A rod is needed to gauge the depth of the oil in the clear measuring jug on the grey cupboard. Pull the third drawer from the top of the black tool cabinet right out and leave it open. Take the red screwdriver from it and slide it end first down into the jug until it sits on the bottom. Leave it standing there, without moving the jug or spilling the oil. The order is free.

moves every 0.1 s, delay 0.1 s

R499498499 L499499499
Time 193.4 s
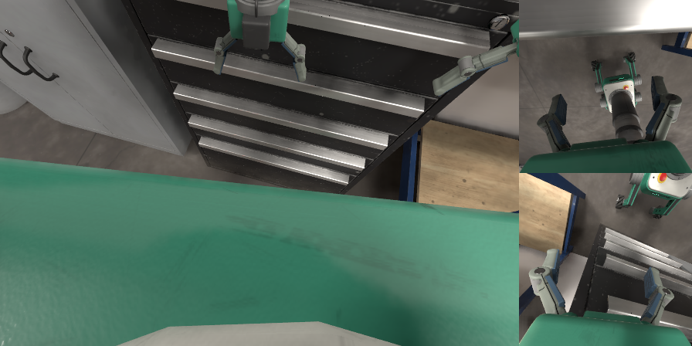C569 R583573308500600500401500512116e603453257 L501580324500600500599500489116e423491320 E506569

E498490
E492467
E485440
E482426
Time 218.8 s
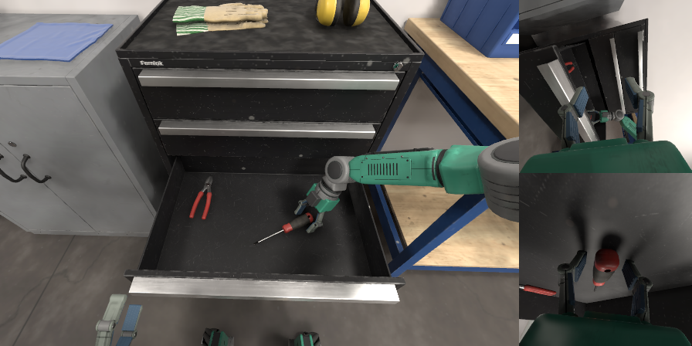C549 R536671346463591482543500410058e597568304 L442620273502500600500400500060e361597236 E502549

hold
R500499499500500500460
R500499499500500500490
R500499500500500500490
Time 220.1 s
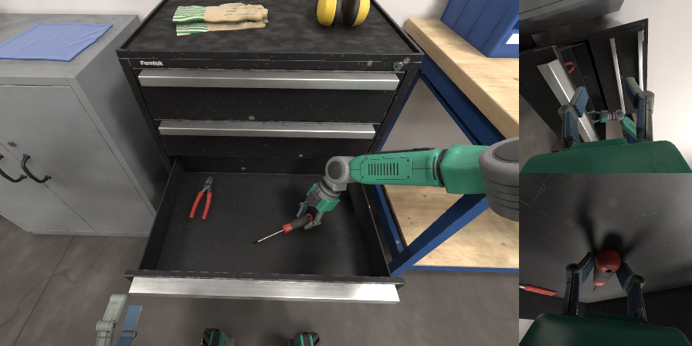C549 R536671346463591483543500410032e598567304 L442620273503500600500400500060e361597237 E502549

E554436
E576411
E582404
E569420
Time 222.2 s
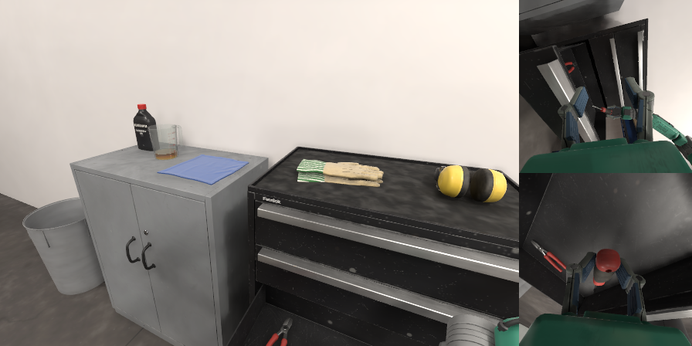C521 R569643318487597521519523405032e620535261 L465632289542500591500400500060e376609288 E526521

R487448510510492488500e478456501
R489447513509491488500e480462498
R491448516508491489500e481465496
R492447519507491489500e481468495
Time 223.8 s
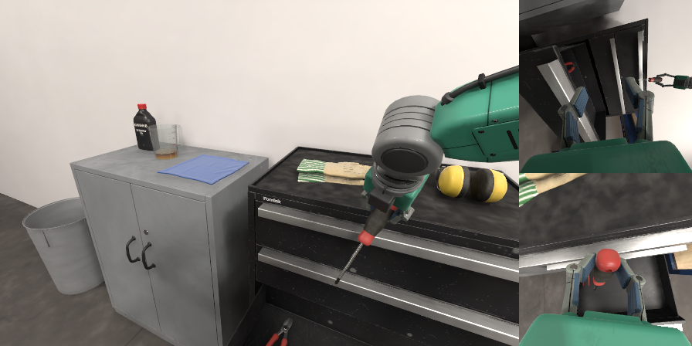C521 R559554355527576559574522437032e588488254 L465631289542500591500400500060e377609287 E526521

R493447518508493490500e483490497
R492446517508492489500e483491498
R492446517508492489500e484493498
R492447517508492489500e484495499
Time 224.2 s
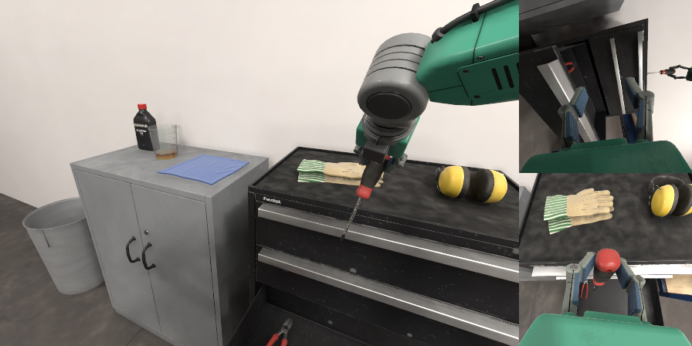C521 R556535362531566568583517446032e583485253 L465632289542500591500400500060e377609287 E526521

R492447517508492489500e485496500
R493446517508492489500e485498501
R494447518508492490500e484501504
R494450518507493490500e484504506
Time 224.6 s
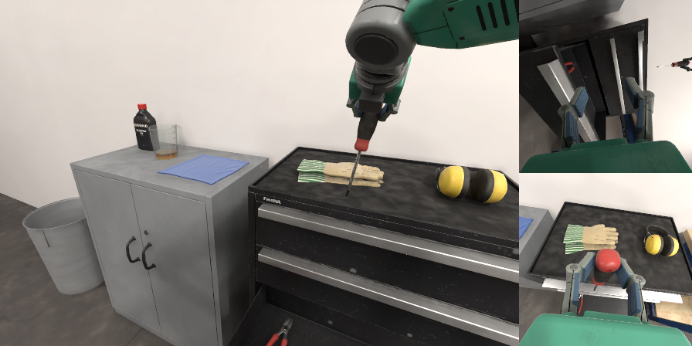C521 R552510371531552580591508459032e576483253 L465631289542500591500400500060e377609288 E526521

R496457516506494491500
R498467512504496493500
R500481506503497496500
R500492501
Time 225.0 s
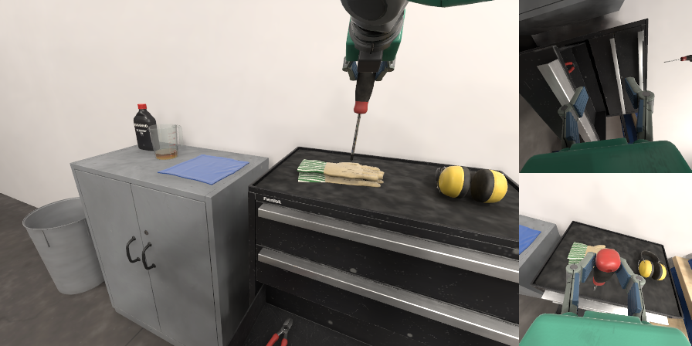C521 R550497377531544584594500466032e571485255 L465632289542500591500400500060e377609287 E526521

hold
hold
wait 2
R501498497
hold
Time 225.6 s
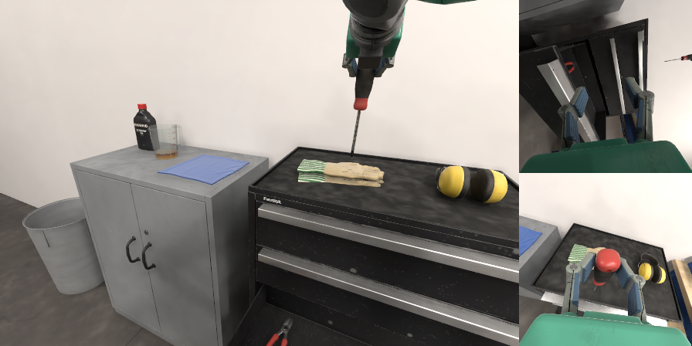C521 R550497377530543585594500466032e571484255 L465632289542500591500400500060e377609287 E526521

hold
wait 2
B501505500
B502512500
B504522500
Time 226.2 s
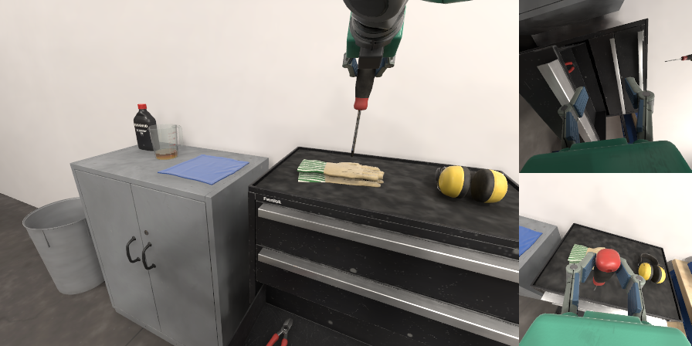C521 R550497377530543585594501466032e569484256 L465631289542500591501400500060e375609289 E526521

B506531500
B508540500
B509546500
B510552500
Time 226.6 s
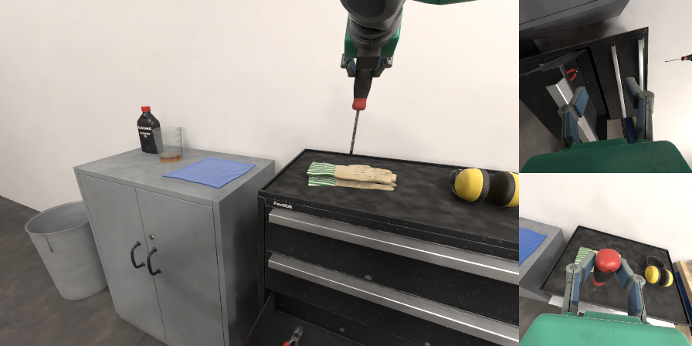C521 R549497377530543585594501466032e568485256 L464631290542500591501400500060e375609288 E526521

R498498499 B511558500
B512562500
B513566500
B514568500
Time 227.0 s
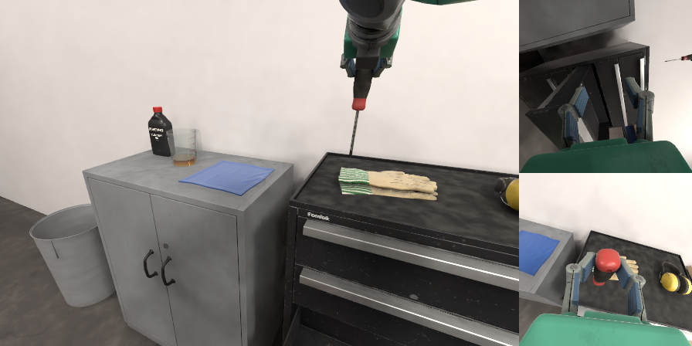C521 R550497377530543585594501466032e567485257 L465632289542500591500400500060e373609290 E526521

B514570500
B514571500
B514570500
B513567500
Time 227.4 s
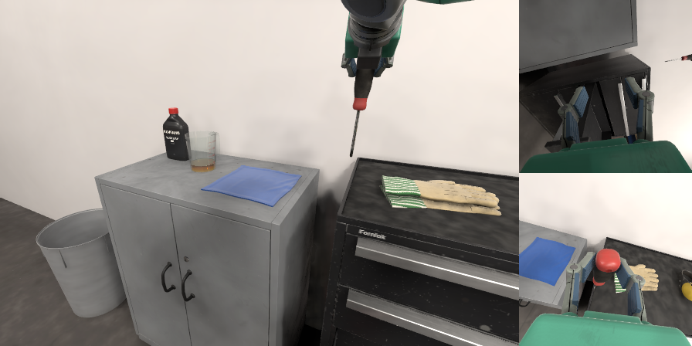C521 R550497377530543585594501466032e570484255 L465632289542500591500400500060e376609288 E526521

B512563500
B511558500
B510553501
B509547501
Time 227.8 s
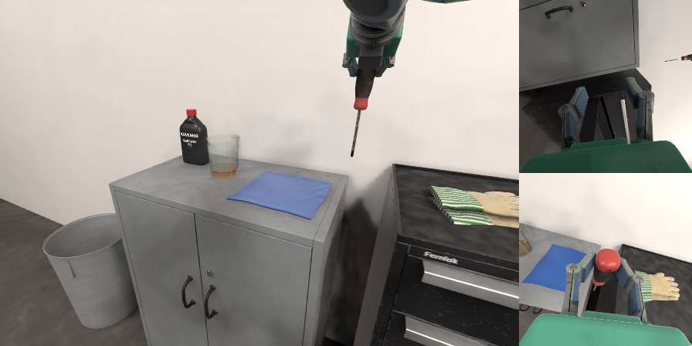C521 R550497376531543585594500466032e572484254 L466632289542500591500400500060e378609287 E526521

B508539500
B506531500
B504522500
B503513500
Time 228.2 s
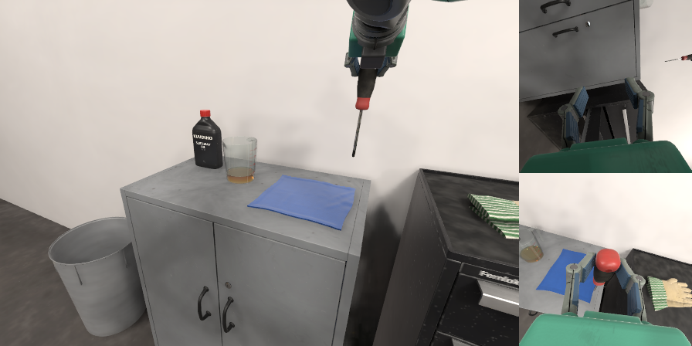C521 R551497376531544585594500466032e573484253 L467632288542500591500400500060e379609286 E526521

B502506500
B503506500
B506514500
B510524499
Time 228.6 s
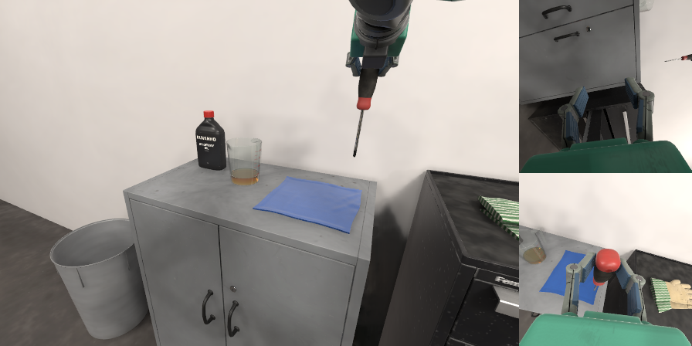C521 R552496376530543585594501466032e571484255 L466631289542500591501400500060e376610288 E526521

B514534499
B517542499
B520549499
B523554499
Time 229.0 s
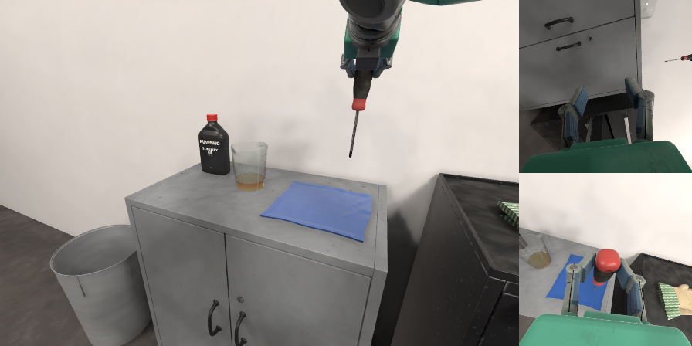C521 R549497377530543585594501466032e566485258 L464632290542500591501400500060e373609291 E526521

B525558499
B526561499
B527563499
B527564499
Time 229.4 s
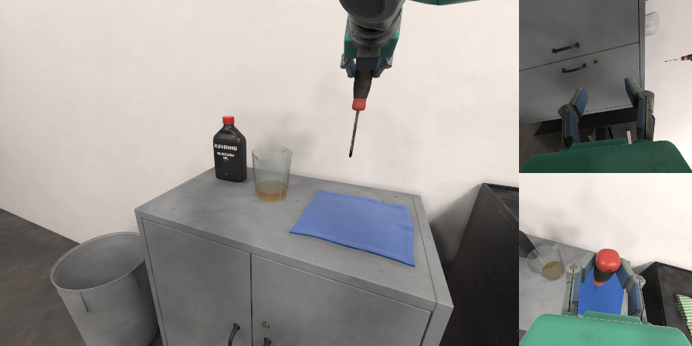C521 R550497377530543585594501466032e567484258 L465632289542500591500400500060e374609291 E526521

B527563499
B526561499
B524558499
B522552499
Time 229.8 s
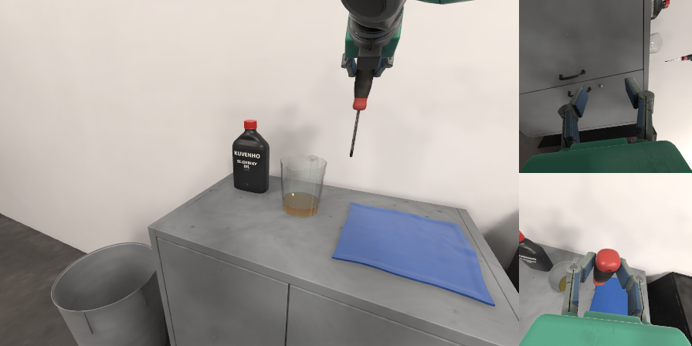C521 R550497377530544585594500466032e569484256 L465632289542500591500400500060e375609289 E526521

B520546499
B516539499
B512531500
B509522500
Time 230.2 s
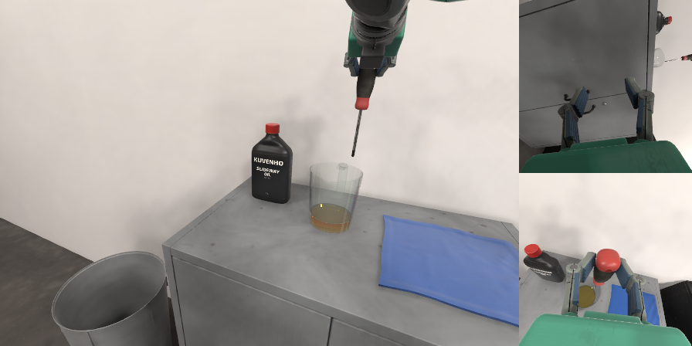C521 R551497376531544585594500466032e573484253 L466632288542500591500400500060e378609286 E526521

B506513500
hold
hold
hold
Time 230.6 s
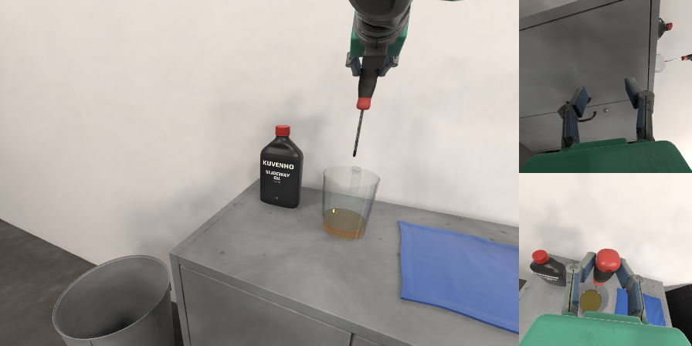C521 R552497376531544585594500466032e574483252 L467632288542500591500400500060e379609286 E526521

hold
hold
hold
hold
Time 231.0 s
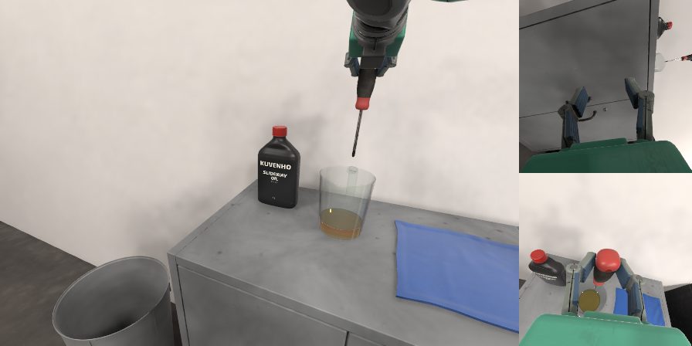C521 R551497376530544585594501466032e571484254 L466631289542500591500400500060e377609287 E526521

hold
hold
R500506499499500500500
R499516500
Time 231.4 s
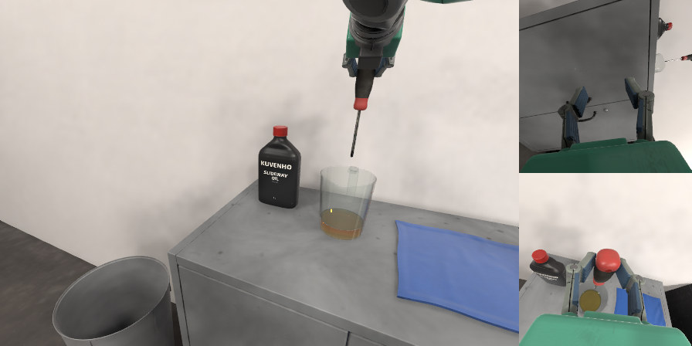C521 R550497376530543585594500466032e571484254 L465632289542500591500400500060e377609287 E526521

R499527502498500501500
R500532503497500501500
R501536505496500501500
R502538506496500501500e502517514
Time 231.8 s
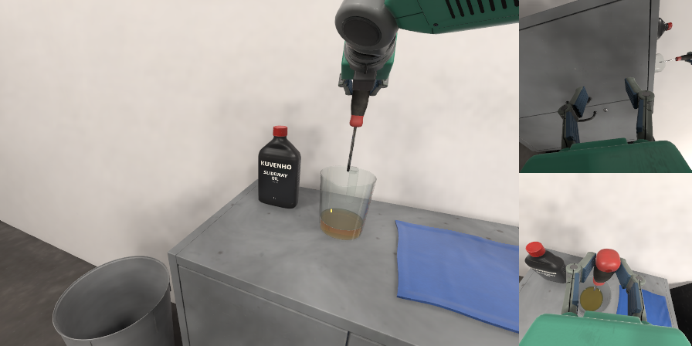C521 R550509378530547583594500466032e571487257 L465632289542500591500400500060e377609287 E526521

R503538507496500501500e503519515
R504538508496500501500e502519515
R503536508497499501500e500518514
R502532506497500501500e499518512
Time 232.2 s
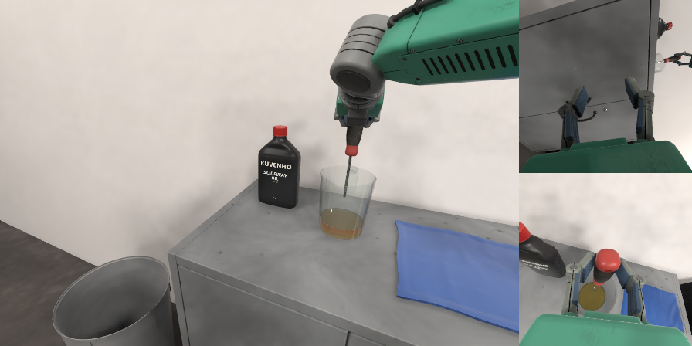C521 R551526382529552580594499466032e572495263 L465632289542500591500400500060e377609287 E526521

R503527504497500501500
R503522504
R502518503499500500500
R501514502499500500500
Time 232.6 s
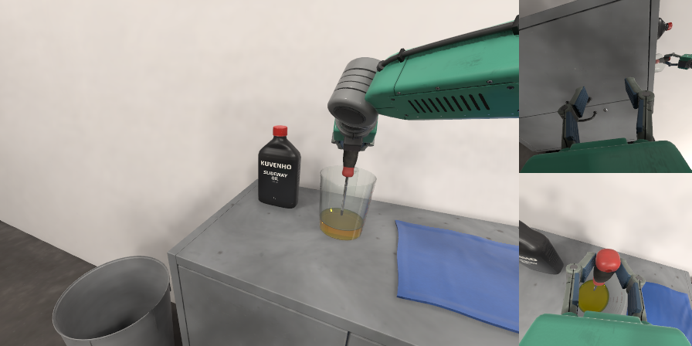C521 R552537385529555578594499466032e573498265 L465632289542500591500400500060e377609287 E526521

R501507500
hold
hold
hold
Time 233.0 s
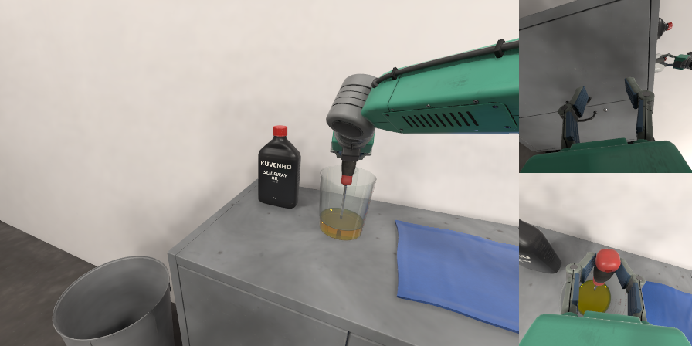C521 R552541386529556578594499466032e572500267 L465632289542500591500400500060e377609287 E526521

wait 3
R500500498
R500502498
R500503498
R501498498
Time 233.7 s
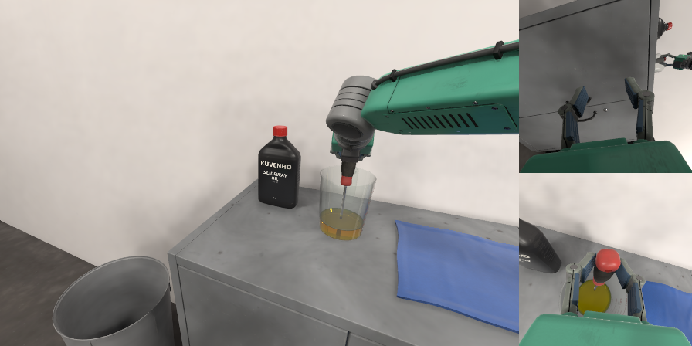C521 R552542386529556578594499466032e572501267 L465632289542500591500400500060e377609287 E526521

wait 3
R500498498
hold
R500498498500500500532
hold
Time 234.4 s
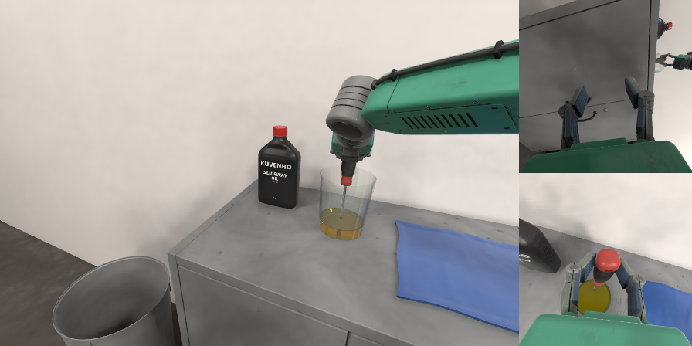C521 R552542386529556578594499466032e572501267 L465632289542500591500400500060e377609287 E526521

hold
hold
hold
R501499499
